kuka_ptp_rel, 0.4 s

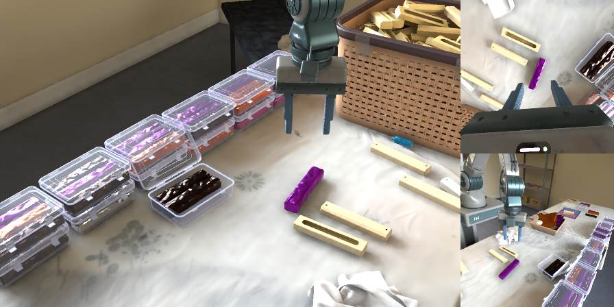R joints -4 34 -24 108 19 41 29, 531 -121 176, 0 -1 -100, 86 51 0, 53. Torso joints 393. Camera 181 566 641, 50 -66 -56, -81 -59 -3

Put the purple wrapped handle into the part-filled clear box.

PTP_REL {A1 1.46, A2 11.77, A3 0.21, A4 -3.90, A5 9.49, A6 -5.96, A7 12.49}
